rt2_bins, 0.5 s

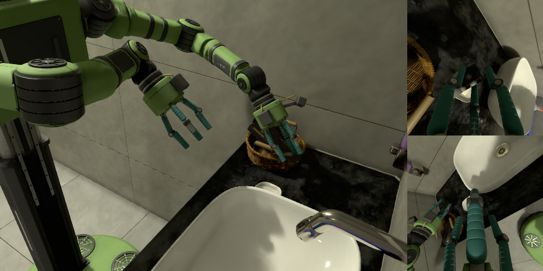R 442 143 242, 75 5 -66, -10 -98 -19, 66. L 611 360 129, 70 -18 -69, 66 -22 72, 43. Camera 789 -384 672, -44 70 -56, 84 54 2

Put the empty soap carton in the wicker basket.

0 128 128 128 128 128 128 89 110 186 123 169 181 141 159
